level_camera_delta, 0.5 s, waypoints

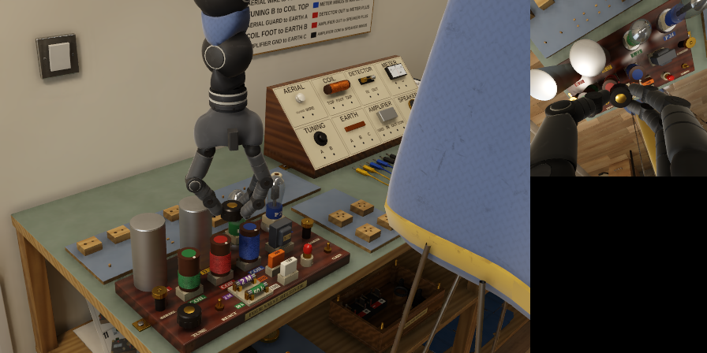R -40 495 886, 3 100 1, 98 -3 22, 27, tips 0 -24 175, 15 25 178, -15 25 177. Base. Camera 670, 2 44 90, 100 -4 0

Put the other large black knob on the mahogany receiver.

R483580412500500499485t500535482i500469487m500471488 B500500500
